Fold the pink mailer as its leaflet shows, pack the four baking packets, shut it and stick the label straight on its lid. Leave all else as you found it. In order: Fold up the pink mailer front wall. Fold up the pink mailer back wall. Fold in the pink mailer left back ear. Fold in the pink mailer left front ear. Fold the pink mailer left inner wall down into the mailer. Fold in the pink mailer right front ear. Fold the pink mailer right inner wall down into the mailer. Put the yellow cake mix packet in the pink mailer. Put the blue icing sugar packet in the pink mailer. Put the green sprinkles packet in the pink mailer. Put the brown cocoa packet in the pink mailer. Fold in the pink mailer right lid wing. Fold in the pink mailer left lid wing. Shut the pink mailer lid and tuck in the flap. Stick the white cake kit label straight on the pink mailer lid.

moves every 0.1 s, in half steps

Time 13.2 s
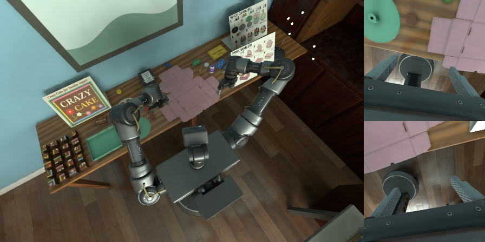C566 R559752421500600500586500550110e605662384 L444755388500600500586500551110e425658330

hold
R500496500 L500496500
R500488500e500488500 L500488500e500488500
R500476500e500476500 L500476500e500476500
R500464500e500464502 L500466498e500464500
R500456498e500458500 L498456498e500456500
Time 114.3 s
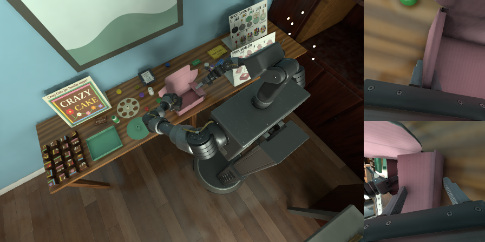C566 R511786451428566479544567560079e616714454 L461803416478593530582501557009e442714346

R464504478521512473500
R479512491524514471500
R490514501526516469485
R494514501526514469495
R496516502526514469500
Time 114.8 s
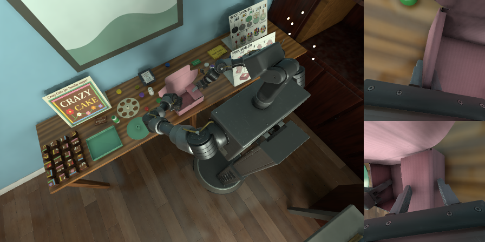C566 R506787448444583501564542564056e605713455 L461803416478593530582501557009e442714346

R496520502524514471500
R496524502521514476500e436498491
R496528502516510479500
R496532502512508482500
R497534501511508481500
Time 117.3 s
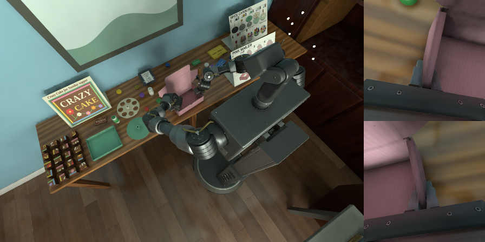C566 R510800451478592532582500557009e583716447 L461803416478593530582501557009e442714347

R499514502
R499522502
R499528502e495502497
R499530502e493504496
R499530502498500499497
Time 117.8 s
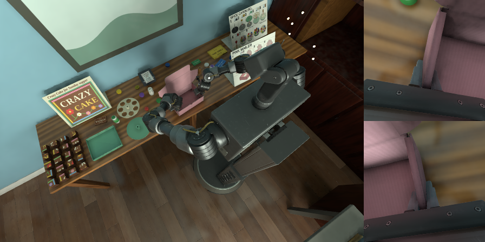C566 R510802451478592533582500557009e582716447 L461803416478593530582501557009e442714347

R499532502
R499534502498500499506
R499538502
hold
R498534503
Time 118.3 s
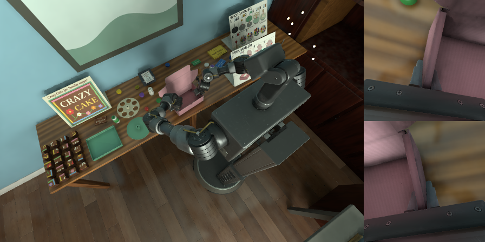C566 R510803451479593531582500557010e582716447 L461803416478593530582501557009e442714347

hold
hold
hold
hold
R498518503498496499514 L497510501498502499514
R498504503492494497520 L499500502493504496520
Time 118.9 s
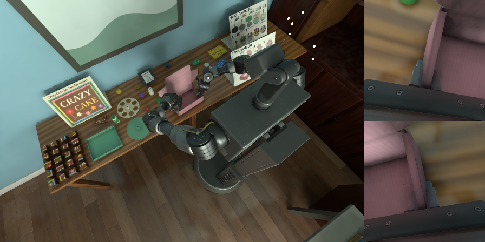C566 R510803450480594529582500558012e581716447 L461803416480594529583501556012e442714347

R497490505488492497500 L498490503493506493500
R496474507487492498519 L500476507492506490519
R500458500481486499500 L504460505492514483500
R502444497474478502506 L507448500491520474506
R504440498469474506500 L504442498493526471500
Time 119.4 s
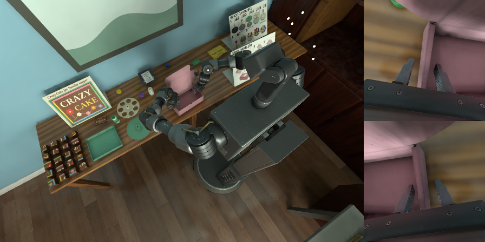C566 R510795451478597511574509567044e583711451 L461795416496597523588492547044e439709348

R501440498470470509500 L502442497496528471500
R501440496473468511500 L502442497500532471500e465460481
R504438493478466514497e534464528 L504440493505532474500e465462477
R512432489483466515500 L508432488507534478500
R522424486489466512500 L512424479507532483491
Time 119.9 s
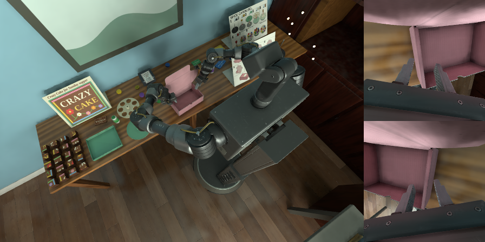C566 R512779450469594485552530580041e591703458 L462779415523595523594472521044e431700343

R533412479496468507494 L512414465504532493500
R544402477503470502486e539444528 L515404452503530502484
R554396473507470500500e537418534 L517396446503530507500e463426476
R557396473510470499493e534396535 L518394445503528509493e466410482
R558396471511470498500e533386529 L519394443502528511500e468396486
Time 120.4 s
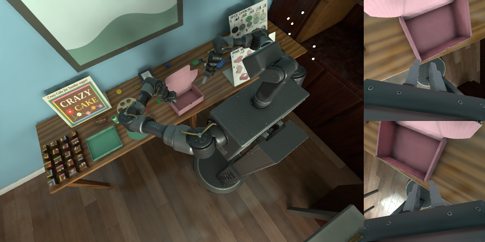C566 R523755444471594482529526592020e601686466 L466755403525595521597475497021e422685336

R559396472511470498493e532388521 L519394443501530510493e474390485
R559396472508470498500e530386516 L518396445502530508500e480384487
R557396473508470498495e533386508 L518394445502530508494e486386481
R557396473510470499500e533386501 L518396445501528510500e494384479
R557396473510470499493e536388493 L519394443501528510493e501386477
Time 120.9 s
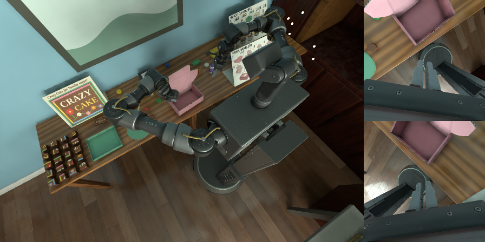C566 R537729437476596484504518598000e610659469 L471729390522596517595484472000e418657332

R558394474509470497500e539386485 L519394443501528510500e503394473
R554402476508474498500e538396480 L516402448502526508500e508408467
R536434483506482499500 L511434466501518506500e507436478
hold
R500498500 L500498500
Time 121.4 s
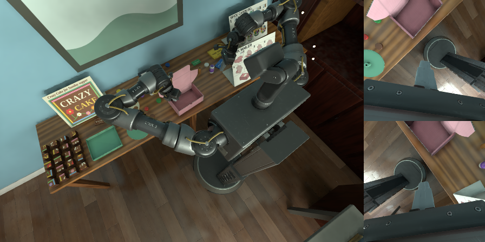C566 R546713433478597485489513599000e617639466 L474713380519597515590489458000e419639326

hold
hold
B500500499
B500500493
B500500484
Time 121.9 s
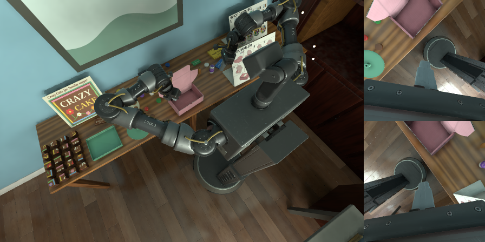C566 R547713433479597485490513599000e618639466 L474713382519597515590489457000e419639327

R502500501 B500500475
R504502505 L501500506 B500500467
L504500505500502500500 B500500458
L503500502 B500500450
B500500444
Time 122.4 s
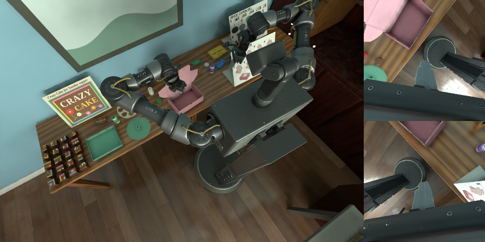C566 R563713436477597488504513599000e636639458 L484713396521597511582488444000e421639346

B500500438
B499500432
R502500501 L502500501 B499500426
R503500499 B499500422
B500500419
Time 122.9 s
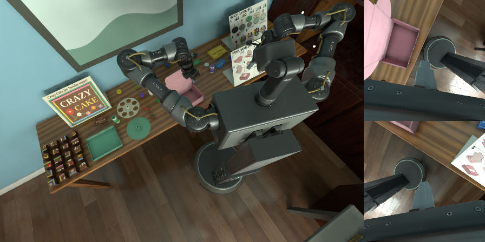C566 R592713434475597495530513595000e668639438 L505713415524597506565488425000e432639382

B499500415
B499500414
B499500412
B499500413
B499500413
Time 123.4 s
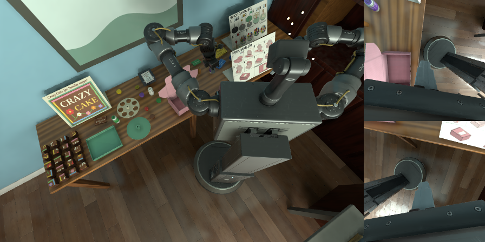C566 R626713422474597503557513581000e698639402 L537713430524597498539488409000e457639422

B499500415
B500500418
B499500420
B499499426
B499499431
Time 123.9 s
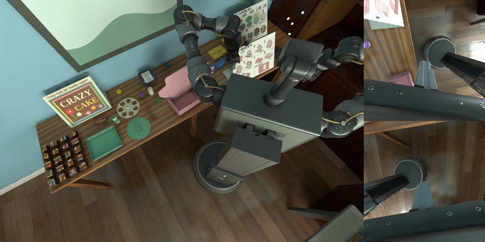C566 R652713402476597510578513561000e716639362 L569713435523597491512488401000e490639450

B500499436
B499499442
B499499449
B499499456
B500499464
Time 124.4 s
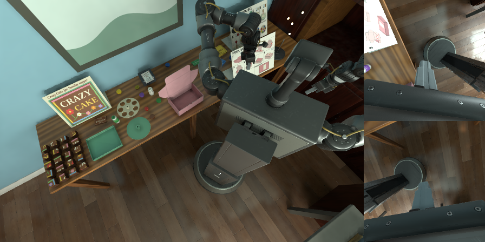C566 R665713385478597514588513546000e721639332 L590713433521597487493488401000e517639463

B500499472
L497500502 B500499481
R498500504 B499499490
L496500501
hold
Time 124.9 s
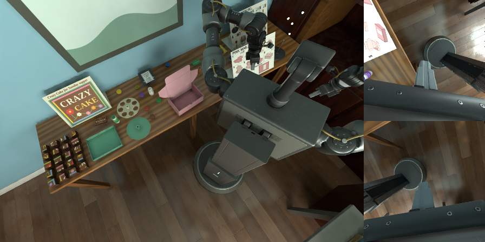C566 R668713380479597515590513541000e721639323 L595713432520597486488488401000e526639466

hold
hold
hold
B501500500
B505500500
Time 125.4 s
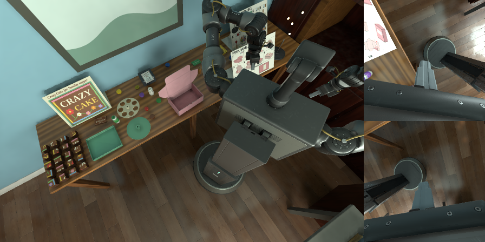C566 R668713380479597515590513541000e721639323 L595713432520597486488489401000e526639466

B513500500
B523500503
B533500507
B541501510
B550501510
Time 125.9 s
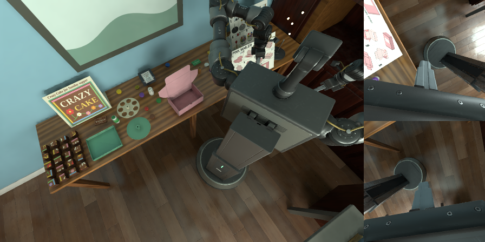C566 R678713391479597516591513540000e729639331 L606713444520597486487489402000e536639478

B556502509
B563502508
B567502506
B571502504
B572502503
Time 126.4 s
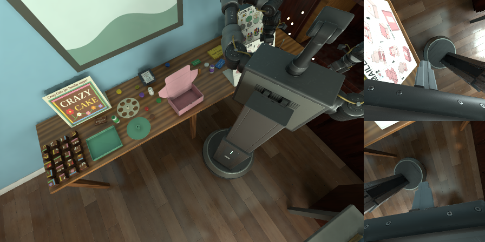C566 R697713420479597515590513541000e748639359 L624713471520597486488489401000e553639503

B573502502
B571502500
B569502499
B565501497
B561501496
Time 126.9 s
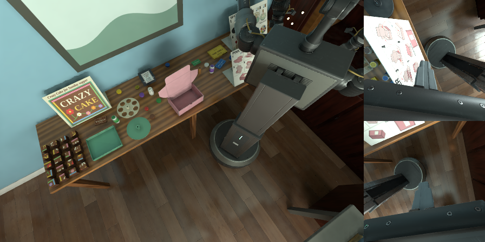C566 R718713449479597515590513542000e769639389 L645713501520597486488488401000e573639532

B554501497
B547501499
B539501498
B529501498
B519501497
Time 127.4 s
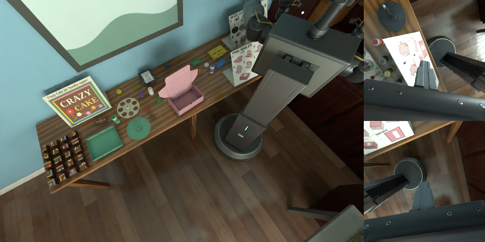C566 R730713467479597515590513542000e782639408 L657713518520597486488488401000e587639550

B510501498
B503501502
B500501511
B500501521
B500501532
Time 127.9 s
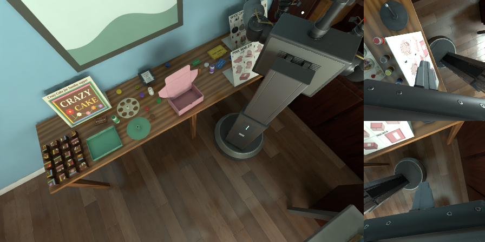C566 R729713469478597515589513544000e784639413 L655713519520597487491489401000e586639552

R498500507 L496502505 B500501540
B500501548
B499501555
B499501562
R496498497 L496498497 B500501569
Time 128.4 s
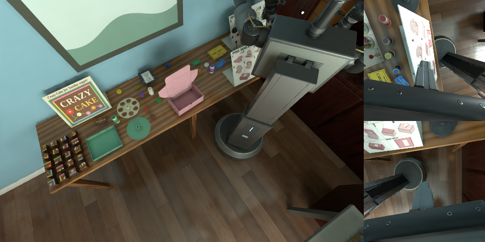C566 R716713487476597510579513560000e781639439 L633713521522597491510489401000e561639541

B500501574
R497500503 B500501578
B499501582
B499501584
B499501586
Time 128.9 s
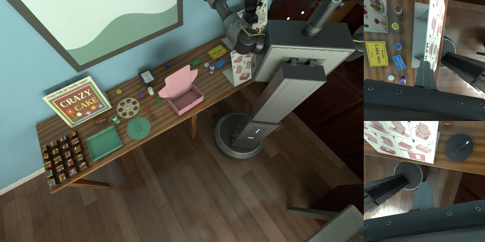C566 R689713508474597503558513580000e766639480 L601713517524597498538488408000e527639516

B500501587
B500501585
B499501584
B499501580
B499502577
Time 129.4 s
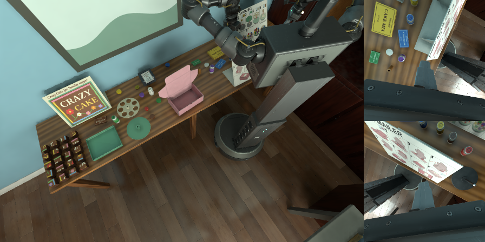C566 R657713521475597495532513594000e739639517 L570713503524597505564488424000e499639479

B499502573
B499502567
B499502559
B499502551
B499502544
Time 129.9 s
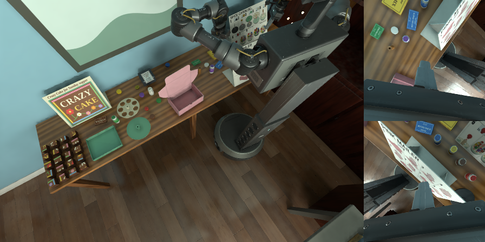C566 R632713523476597490511513599000e711639538 L551713487522597510579488439000e487639447

R504500500 B499502536
L502500501 B499502527
B499502517
R504500502 L504500502 B499502508
R504500502
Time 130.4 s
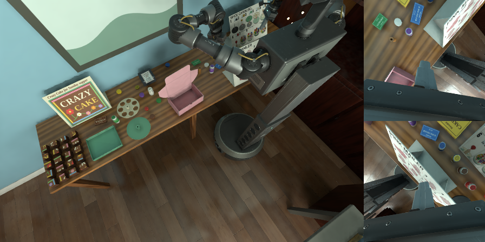C566 R625713523477597488503513599000e700639545 L546713481521597512583488445000e484639434

hold
hold
hold
hold
R481526526507492495500 L498526532505504504500 B500500500
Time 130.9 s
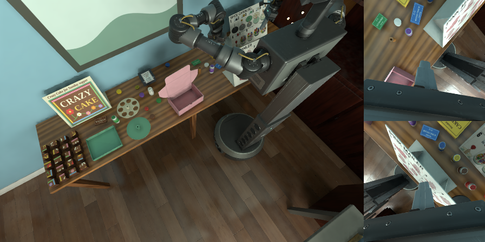C566 R625713523477597488503513599000e700639545 L546713481521597512583489445000e484639435

R462552553516482490500e428502512 L498550568507510508500
R448570571519476487500e406496510 L498568592508512511500
R448568577520478485500 L494568595510514511500
R449568573520478485500 L496568591512514512500
R452566568522478486500 L498566588512512512500
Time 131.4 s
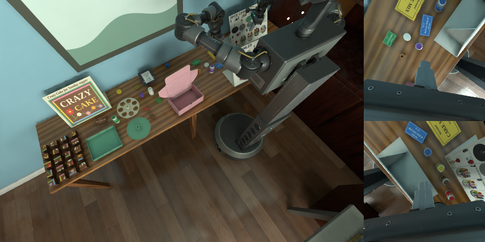C566 R613729540489599500485498599000e680641547 L545729503514598517577500436000e491648449

R452564568521476488500 L501564587513512511500
R451564570521476488500 L500564589512512512500e538534551
R448568572522476486500 L499566590512512512500
R448568572524478487500 L498566592512512512500
R448566572524478487500 L497566590513512511500
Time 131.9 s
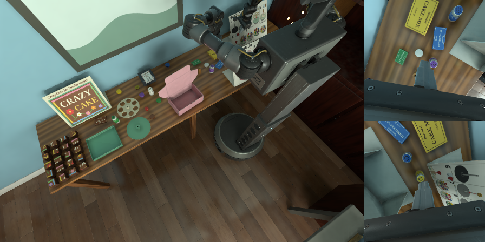C566 R600745557499599517465484592000e658650545 L545745524507597524569513429000e501657463

R448564571522478486500 L498564588513514511500
R449564569522476486500 L498564588512512512500
R449564569521476488500 L499564590512512512500
R448564572521476488500 L501566591512512512500
R451560570521478488500e425574457 L500562584510512511500e568540539
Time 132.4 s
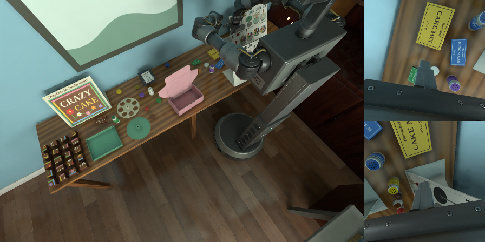C566 R588761574505594533446475580000e637663538 L544761546501595532559525423000e514669474

R468538544515486492500 L500540555507508508500
R487518518508494497500
hold
L501496498
hold
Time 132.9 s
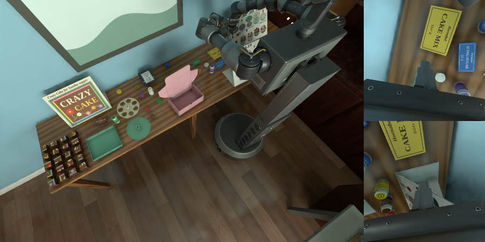C566 R585764578505592538442472576000e631670534 L544764551499594534557529423000e521672477

hold
hold
hold
R504498497 L500498496
hold
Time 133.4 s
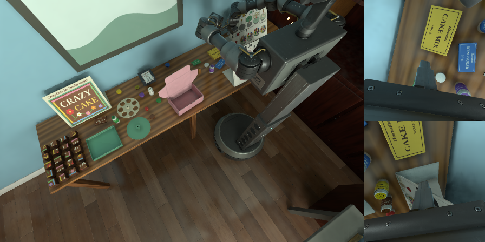C566 R585765578505592538442472576000e631670534 L544764551499594534557529423000e520672477

R503498499
hold
hold
R500504500 L500506500
R500516500e500518500 L500518500e498518499
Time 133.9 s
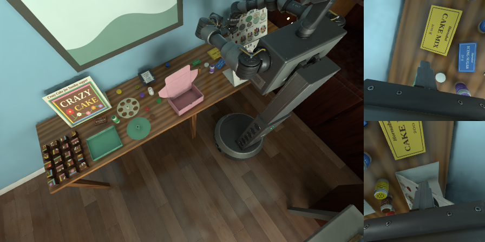C566 R585765578505592538442472576000e631670534 L544765551499594534557528423000e520672477

R501534498e500536500 L501534498e498536499
R501550498e500550500 L500550500e498550499
R499558502e498554499 L499556502e500554500
R499558502e498556499 L500558500e500554500
R500552500e500554500 L500552500e500552500
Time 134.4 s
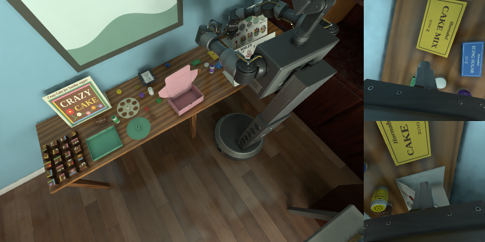C566 R585778578505592538442472576000e631681534 L544778551499594534557528423000e520684477

R501540498e502544501 L500542500e498544499
R501528498e503530504 L500526500e496532498
R500510500 Le496516498
hold
hold
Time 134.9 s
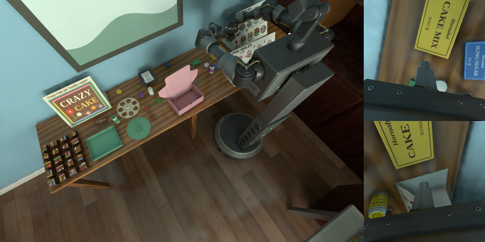C566 R585782578505592538442472576000e631687534 L544782551499594534557529423000e520690477

hold
hold
R496526503e498532495 L500526504
R495552506e491556487 L500552509
R497570507 L498570508
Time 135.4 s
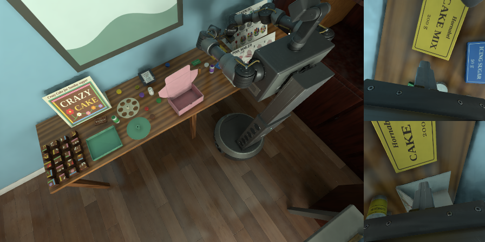C566 R584789578505592538442472576000e631693533 L544789552499594534557528423000e522694477

R496566509 L497566507
R497558505 L496560503503500499500
R497552501 L499550502
R500542500 L500540500
R499534497 L504532502
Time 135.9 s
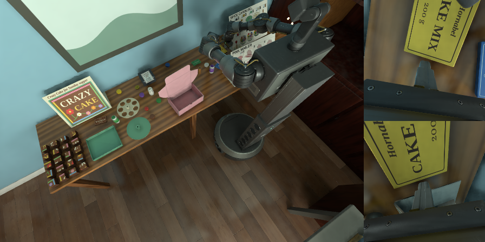C566 R584802579505592538442472576000e626705527 L543802553500594535557529423000e526704477

R496518498 L505520503
R491508496 L509508504
R490500493 L508500506
R492498494 L509498504
R494498495 L509498504
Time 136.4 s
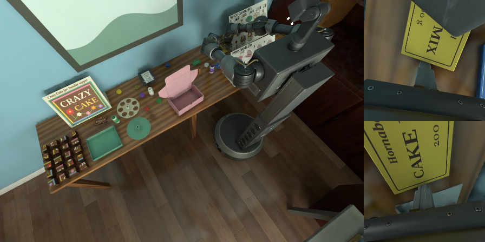C566 R583803579505592538442472576000e624708524 L544804553499594535557529423000e529707478

R492500494 L511498505
R490500493
hold
hold
hold
R489500490 L513500506
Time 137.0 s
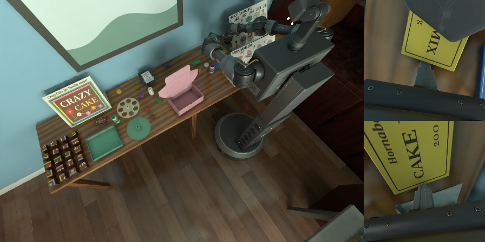C566 R583803579506592539442472576000e623709523 L544804553498594534557529423000e530707478

R487498489 L514496507
R487486489 L515486505
R485472490 L513470504e491474505
R482454487 L511452501
R480440482 L506436496502502496500
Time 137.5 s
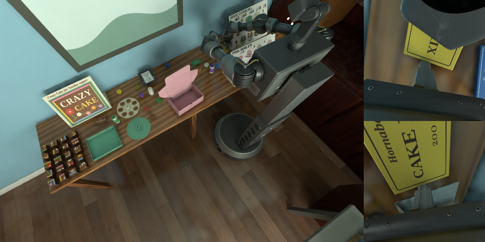C566 R581799578505592538441472576000e624704526 L546799554499594535556529423000e529703479

R486430482497500507500 L493430488498500504500
R488430483491500514500e545446546 L487430485494500508500
R489430486488500516500 L489432486492500512500
R491432487488500516500 L491430487492500512500
R489430486490500517500 L490430484492500512500
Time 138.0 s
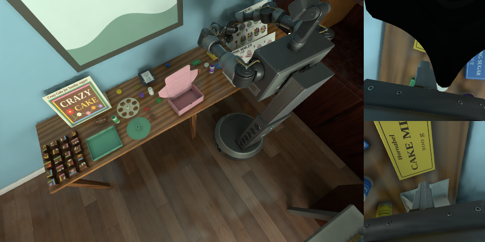C566 R578782574496594533444471578000e633691535 L543782551493595531555530422000e524690479

R488432483490500517500 L486430482492500512500
R486430482490500517500 L486430482492500512500
R487434485489500515500 L489434486492500512500
R494458490 L495458491e513464506
R497482496496500505500 L499484497496500503500e511482505
